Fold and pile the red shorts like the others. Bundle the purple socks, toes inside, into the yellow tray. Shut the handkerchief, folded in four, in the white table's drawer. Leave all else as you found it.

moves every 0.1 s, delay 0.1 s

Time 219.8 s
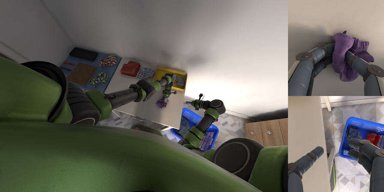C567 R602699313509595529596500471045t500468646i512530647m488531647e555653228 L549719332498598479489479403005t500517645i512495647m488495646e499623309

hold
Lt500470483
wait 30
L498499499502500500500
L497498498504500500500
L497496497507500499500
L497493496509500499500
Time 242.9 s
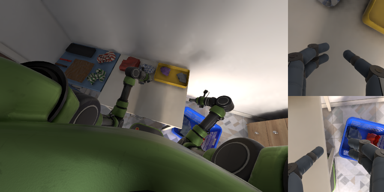C567 R603682314510595529595500470045t500468646i512530647m488531647e557651231 L502677359507597525600491504025t500522646i512479647m488480646e451651268

B510518501
B518531502
B524542503
B529550504
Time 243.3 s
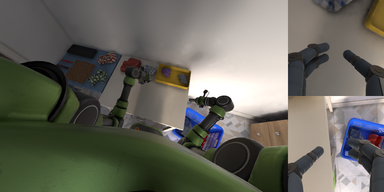C567 R606686316509595530596500471045t500468646i512530647m488531647e560655234 L505680361507596526600492504025t500522646i512479647m488480646e453655270

B531554504
B531554504
B529551503
B525544503
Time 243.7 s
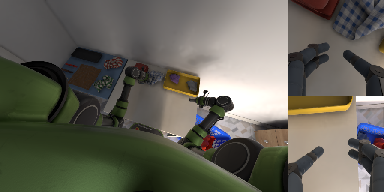C567 R599685318510595529595499470045t500468646i512530647m488531647e554654235 L498680364508597525600491503025t500522646i512479647m488480646e448654272

B519534502
B512523502
hold
hold
